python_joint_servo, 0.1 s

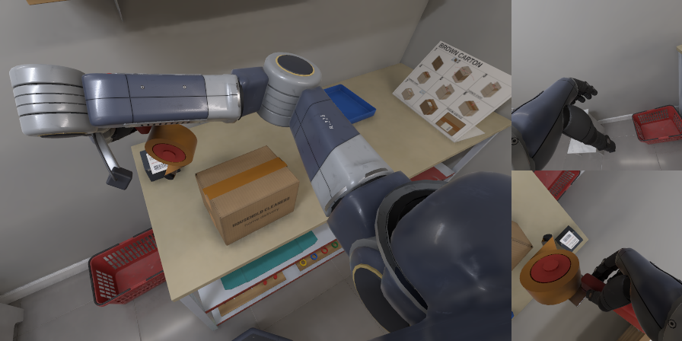R joints 5 95 -78 86 45 -99 -20, 562 -21 438, 58 -69 -44, 46 72 -52, 17, tips 16 30 124, 20 64 126, 5 60 125, -12 54 121, -27 56 109. L joints 86 39 -42 105 52 -81 -4, 449 471 317, 29 -10 -95, -93 -25 -26, 91, tips 15 6 125, 21 -100 125, 4 -100 125, -13 -100 122, -28 -99 105. Torso joints 746. Base. Head -30 50. Camera 101 -36 753, 56 -32 -77, -49 -87 0
right.servo_j([0.083, 1.662, -1.365, 1.497, 0.793, -1.722, -0.351])
right.gripper.move(0.017)
right.move_thumb(0.016, 0.030, 0.124)
right.move_index(0.020, 0.064, 0.126)
right.move_middle(0.005, 0.060, 0.125)
right.move_ring(-0.012, 0.054, 0.121)
right.move_little(-0.027, 0.056, 0.109)
left.servo_j([1.501, 0.686, -0.737, 1.838, 0.901, -1.406, -0.075])
left.gripper.move(0.091)
left.move_thumb(0.015, 0.006, 0.125)
left.move_index(0.021, -0.100, 0.125)
left.move_middle(0.004, -0.100, 0.125)
left.move_ring(-0.013, -0.100, 0.122)
left.move_little(-0.028, -0.099, 0.105)
torso.move(0.746)
base.move(0.000, 0.000, 0.000)
head.move(-0.518, 0.872)

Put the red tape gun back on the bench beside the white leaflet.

right.servo_j([0.109, 1.643, -1.391, 1.445, 0.727, -1.706, -0.245])
right.gripper.move(0.003)
right.move_thumb(0.017, 0.065, 0.108)
right.move_index(0.020, 0.035, 0.113)
right.move_middle(0.005, 0.054, 0.123)
right.move_ring(-0.011, 0.051, 0.120)
left.servo_j([1.502, 0.687, -0.736, 1.839, 0.902, -1.408, -0.074])
left.move_middle(0.004, -0.100, 0.126)
left.move_ring(-0.013, -0.101, 0.122)
left.move_little(-0.028, -0.100, 0.105)
head.move(-0.515, 0.873)
